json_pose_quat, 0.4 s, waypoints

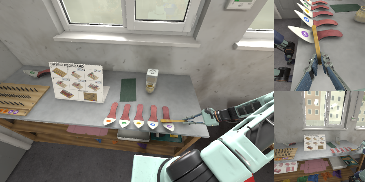R 387 -160 31, 10 73 -68, 97 9 23, 13. Base. Head 6 49. Camera -2 143 758, 66 7 -75, 10 -99 0
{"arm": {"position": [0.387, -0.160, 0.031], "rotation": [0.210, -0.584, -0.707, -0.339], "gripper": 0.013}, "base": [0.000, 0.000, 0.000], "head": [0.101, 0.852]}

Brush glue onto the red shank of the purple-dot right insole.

{"arm": {"position": [0.388, -0.185, 0.030], "rotation": [0.209, -0.585, -0.707, -0.338], "gripper": 0.009}, "head": [0.098, 0.850]}
